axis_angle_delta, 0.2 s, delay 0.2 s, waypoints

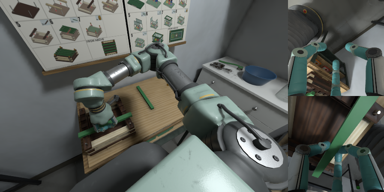R 393 -38 262, 7 -1 -100, -99 14 -7, 14, tips 0 -22 145, 6 10 141, -6 10 141. L 300 403 296, 0 -1 -100, 29 96 -1, 49, tips 0 33 147, 28 -17 146, -28 -16 147. Base. Head -34 46. Camera 92 -42 715, 57 -40 -72, -57 -82 0

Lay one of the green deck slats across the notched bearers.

right position: 0.0 0.3 -0.8; rotation: 0.09 -0.12 0.99 1.4; gripper: 0.0; thumb: 0.0 2.2 -1.1; index: -1.3 -1.3 -1.1; middle: 1.3 -1.4 -1.1
left position: 0.0 0.0 0.0; rotation: 0.63 -0.20 0.75 0.2; gripper: 4.9; thumb: 0.0 0.2 -0.1; index: 0.0 0.0 0.1; middle: 0.0 0.0 0.0
base: 0.0 0.0 0.0
head: 0.1 -0.1
